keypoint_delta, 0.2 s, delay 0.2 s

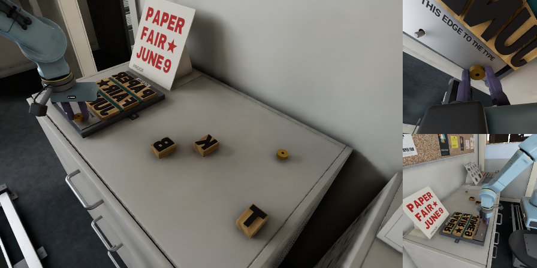R -326 399 508, 0 100 1, 100 0 10, 25. Base. Camera 434, 2 67 74, 100 -2 0

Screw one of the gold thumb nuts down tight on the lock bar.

R504500510521500529479500468 B500500500
